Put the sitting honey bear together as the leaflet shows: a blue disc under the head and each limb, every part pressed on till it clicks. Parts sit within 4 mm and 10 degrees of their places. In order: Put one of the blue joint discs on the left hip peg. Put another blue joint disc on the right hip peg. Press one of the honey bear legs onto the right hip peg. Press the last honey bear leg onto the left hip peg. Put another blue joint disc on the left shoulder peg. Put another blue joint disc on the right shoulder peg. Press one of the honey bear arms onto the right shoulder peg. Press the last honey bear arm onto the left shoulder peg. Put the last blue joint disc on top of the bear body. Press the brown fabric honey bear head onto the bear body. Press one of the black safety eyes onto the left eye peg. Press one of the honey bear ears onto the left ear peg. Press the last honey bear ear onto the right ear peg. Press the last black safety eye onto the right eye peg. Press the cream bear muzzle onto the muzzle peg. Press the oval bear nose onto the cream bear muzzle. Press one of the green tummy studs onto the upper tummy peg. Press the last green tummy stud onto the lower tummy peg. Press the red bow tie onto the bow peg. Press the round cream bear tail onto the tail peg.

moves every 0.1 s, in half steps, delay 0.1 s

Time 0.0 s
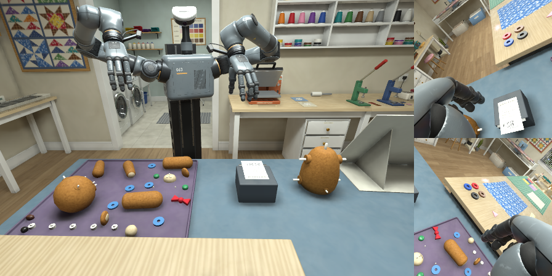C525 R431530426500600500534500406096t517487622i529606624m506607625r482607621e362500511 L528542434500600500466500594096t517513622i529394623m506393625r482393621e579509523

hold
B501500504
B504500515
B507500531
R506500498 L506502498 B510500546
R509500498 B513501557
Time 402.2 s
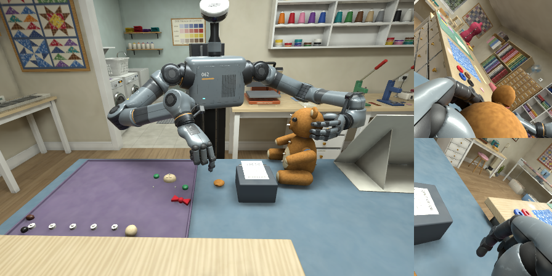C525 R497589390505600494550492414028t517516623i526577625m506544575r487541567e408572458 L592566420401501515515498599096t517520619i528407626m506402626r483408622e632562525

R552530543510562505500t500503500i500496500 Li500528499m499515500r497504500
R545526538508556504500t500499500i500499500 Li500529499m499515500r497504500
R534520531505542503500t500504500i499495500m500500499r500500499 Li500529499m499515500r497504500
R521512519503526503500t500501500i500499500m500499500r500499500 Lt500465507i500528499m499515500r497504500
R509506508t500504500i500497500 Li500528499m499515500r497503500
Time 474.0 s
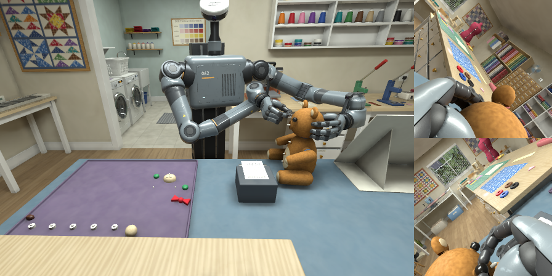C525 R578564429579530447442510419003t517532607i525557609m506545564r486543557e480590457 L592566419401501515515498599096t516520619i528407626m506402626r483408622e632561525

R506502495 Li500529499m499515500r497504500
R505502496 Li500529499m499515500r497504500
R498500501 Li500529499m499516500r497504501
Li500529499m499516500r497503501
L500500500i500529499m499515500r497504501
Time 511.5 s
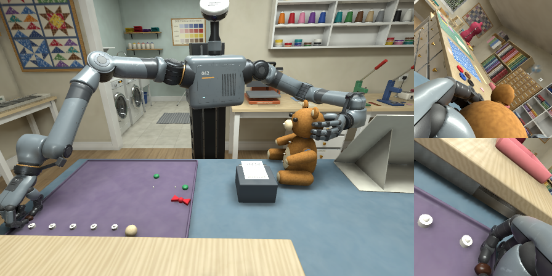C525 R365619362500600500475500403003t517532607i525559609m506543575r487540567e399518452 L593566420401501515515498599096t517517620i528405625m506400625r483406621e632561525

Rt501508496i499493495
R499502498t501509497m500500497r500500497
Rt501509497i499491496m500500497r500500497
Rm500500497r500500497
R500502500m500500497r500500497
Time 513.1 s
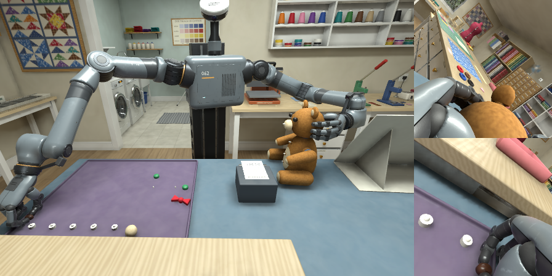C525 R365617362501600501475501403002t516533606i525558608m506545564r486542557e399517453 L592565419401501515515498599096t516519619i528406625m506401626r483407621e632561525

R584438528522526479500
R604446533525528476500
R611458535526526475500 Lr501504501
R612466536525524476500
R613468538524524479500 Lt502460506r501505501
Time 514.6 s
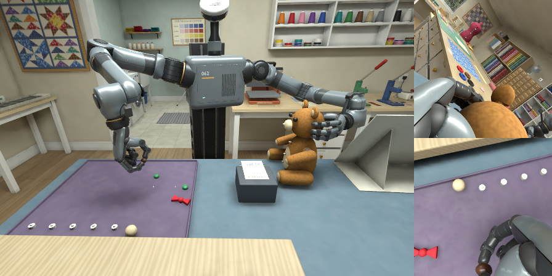C525 R453586392564570532446571455002t516533606i525558608m506545564r486542557e395506466 L592566419401501515515498599096t517518620i528406625m506401626r483407621e632561525

R617480542522522479500
R617480539522522479500
R617482539522520479500
R619482541522520479500
R620482542522522479500t503508498i499490495e530486461
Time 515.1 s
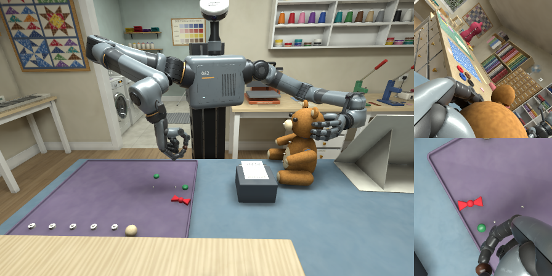C525 R485580402582551528453586481002t516533606i525558608m506545564r486542557e400504458 L592566419401501515515498599096t517518620i528406625m506401626r483407621e632561525

R619482541522522479500e536484459
R619482541520522480500e539486456
R619482541520522480500e548482454
R619484541520522478500e556482452
R621484541520524478500e564486451
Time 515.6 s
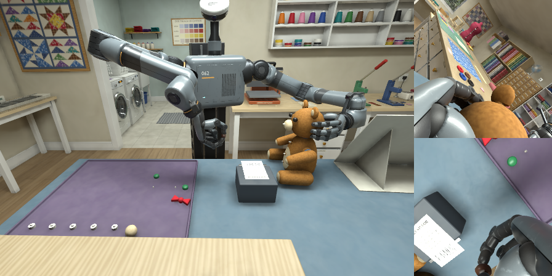C525 R515575412593533519466594504002t517533607i525558609m506545564r486542557e410500446 L592566419401501515515498599096t517518620i528406625m506401626r483407621e632561525

R620484540522524479500e572484452
R622486538523524478500e596466455
R622486536525524476500e615454463
R615488531522524479500e619460473
R593492520515520484500
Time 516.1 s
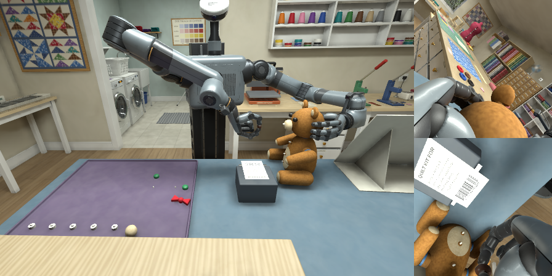C525 R552569423600509500491595531002t517532607i525557609m506545564r486542557e434491434 L592566419401501515515498599096t517518620i528406625m506401626r483407621e632561525

R566496512511514488500
R535498504
hold
hold
hold
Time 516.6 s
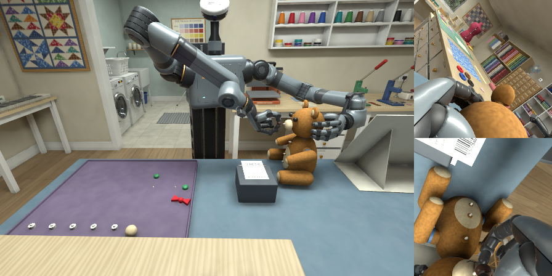C525 R567568425599501489503592540002t517532607i525557609m506545564r486542557e450488431 L593566419401501515515498599096t517518620i528406625m506401626r483407621e632561525

hold
hold
R500500497
R500500497499498498500
hold
R500500497
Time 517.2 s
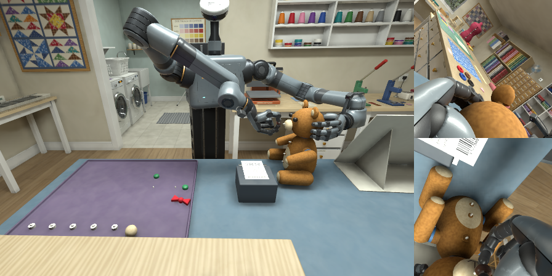C525 R567568425600500490503592539002t517532607i525557609m506545564r486542557e449489431 L592566419401501515515498599096t517518620i528406625m506401626r483407621e632561525

hold
R499500498498498501500
R499500498497498500500
R500500497
hold
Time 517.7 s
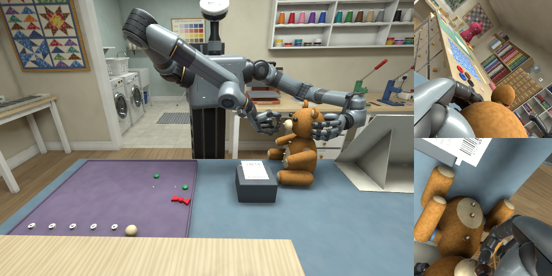C525 R567568425600500491503592538002t517532607i525557609m506545564r486542557e449489430 L592566419401501515515498599096t517518620i528406625m506401626r483407621e632561525

hold
hold
R500500497497498500500
hold
hold
hold
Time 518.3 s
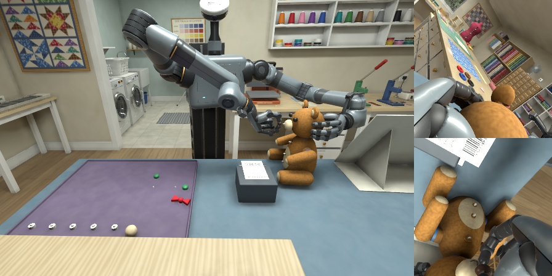C525 R567568424600500492503593537002t517532607i525557609m506545564r486542557e449490430 L592566419401501515515498599096t517518620i528406625m506401626r483407621e632561525

R500502497
R500502497497498500500
R502500499
R503500500
R506500500
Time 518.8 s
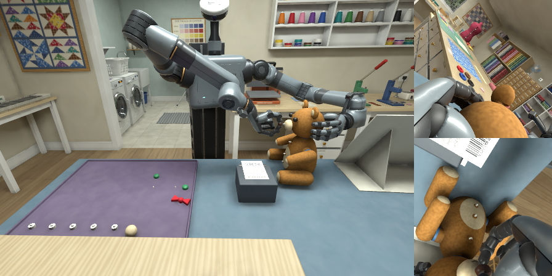C525 R568568424600500493503593536002t517532607i525557609m506545564r486542557e449490430 L592566419401501515515498599096t517518620i528406625m506401626r483407621e632561525

R507502502
Lt500461506
R504502502i500490493
R504500502
R504500502
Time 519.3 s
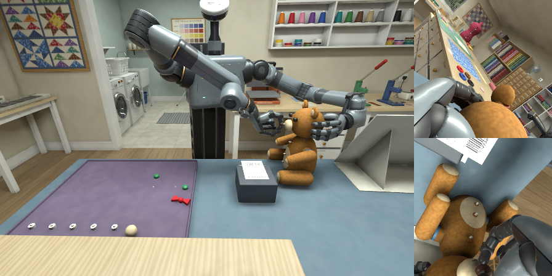C525 R569569424600500493503593536002t517532607i525557609m506545564r486542557e451490430 L592566419401501515515498599096t516518620i528406625m506401626r483407621e632561525

R506500500
R507500499
R509500498
R500500500 L500500500
hold
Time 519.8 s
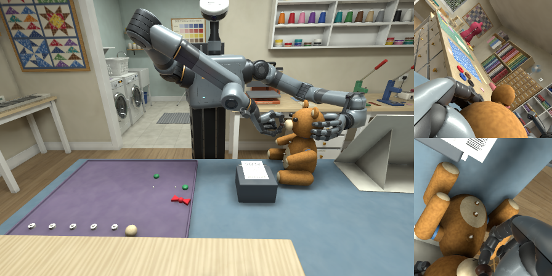C525 R570569424600500493503593536002t517532607i525557608m506545564r486542557e452490430 L593565419401501515515498599096t516518620i528406625m506401626r483407621e632561524

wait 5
R500500497
hold
hold
hold
R503500497
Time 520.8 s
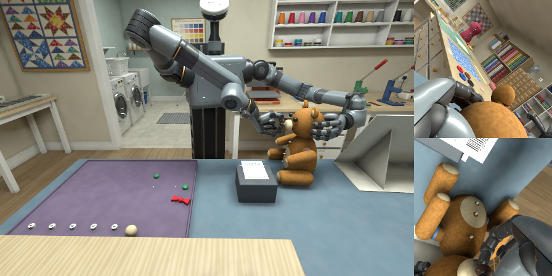C525 R570569424600500493503593536002t517532607i525557608m506545564r486542557e451490430 L593565420401501515515498599096t516518620i528406625m506401626r483407621e632561525

R506500498 Lt502461506r501505500
R507500499
R500500500 L500500500
hold
hold
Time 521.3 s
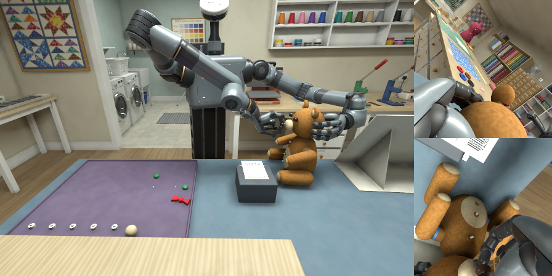C525 R570569424600500493503593536002t517532607i525557608m506545564r486542557e452490430 L593565419401501515515498599096t516518620i528406625m506401626r483407621e632561525

Lr501504500
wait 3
R500502497
R502506496
hold
hold
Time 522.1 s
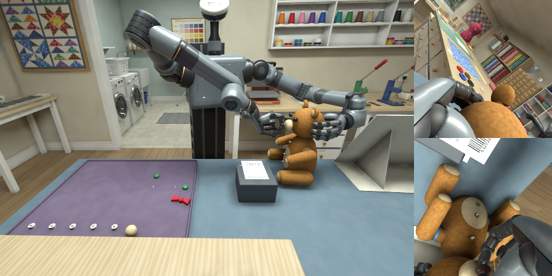C525 R570569424600500493503593536002t517532607i525557608m506545564r486542557e452491429 L593566420401501515515498599096t516518620i528406625m506401626r483407621e632561525

R500500500
hold
hold
R501496502
R501494504
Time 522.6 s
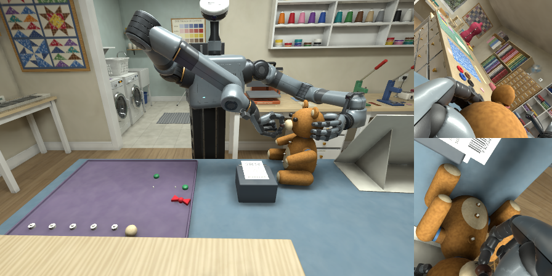C525 R570570424600500493503593536002t517532607i525557608m506545564r486542557e452491429 L593566420401501515515498599096t516518620i528406625m506401626r483407621e632561525

hold
hold
hold
R503498500
R504498499
